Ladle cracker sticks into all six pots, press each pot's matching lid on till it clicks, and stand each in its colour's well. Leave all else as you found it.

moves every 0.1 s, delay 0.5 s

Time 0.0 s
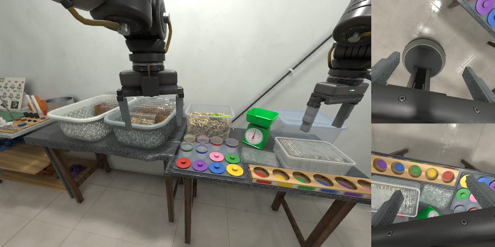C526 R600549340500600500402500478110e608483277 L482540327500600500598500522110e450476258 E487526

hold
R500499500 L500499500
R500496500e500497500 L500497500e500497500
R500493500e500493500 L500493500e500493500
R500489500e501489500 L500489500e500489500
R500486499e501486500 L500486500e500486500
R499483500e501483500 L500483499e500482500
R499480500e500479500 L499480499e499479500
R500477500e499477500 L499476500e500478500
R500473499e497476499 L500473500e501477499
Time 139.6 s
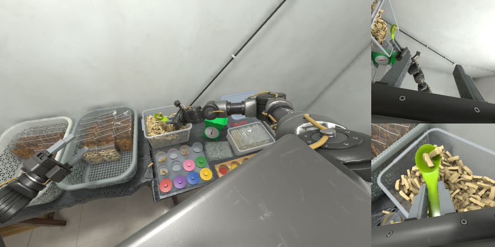C552 R474660381428562533541499591018e583596346 L409607313550500587500400500075e399636206 E470552

R501485506508479492500 L530521541483502483500
R500484506509477492500 L531523542482502482500
R498482506509476492500 L531524543482502482500e519498542
R497481506509476492500 L531524543482502482500
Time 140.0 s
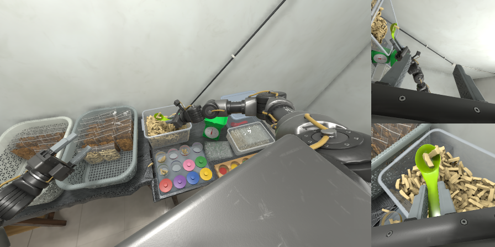C552 R475659381428562530535496593018e583594348 L411609317551502586494400505075e401636211 E470552

R496481505509476492500 L531523543482502482500
R495481505509477492500 L531523543481501482500
R493481505509477492500 L531523543481501482500
R493480505510477491500 L531523542482501482500
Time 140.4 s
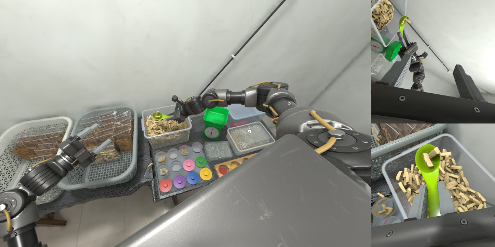C552 R474653383427567517506482598018e580585353 L423618333554509583472408528075e407636226 E470552

R492481503509478492500 L530522541483502482500
R492483502508480493500 L528521538484502484500
R493487502506485495500 L521515529487501488500
R496491501504490496500 L514510519491500492500
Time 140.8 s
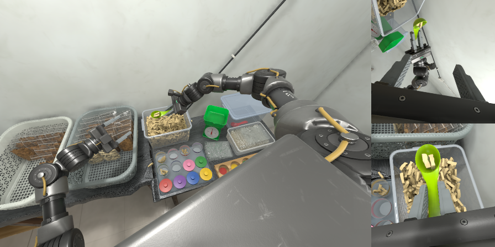C552 R473645385432573502471471591018e572574358 L436627351560515579452428550075e414632244 E470552

R498495500502495498500 L506505509
hold
hold
R500500499500500500500 L500500500499500500500
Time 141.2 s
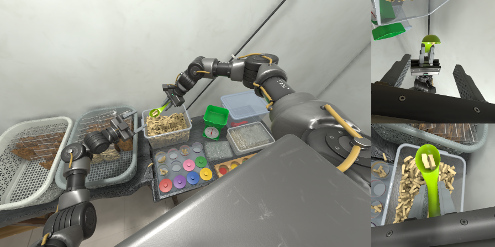C552 R470638387441580492443465574018e562565361 L448636367566517573439455566075e419624260 E470552

hold
R500500500 L500500500500500500500
L502500502
L504500505
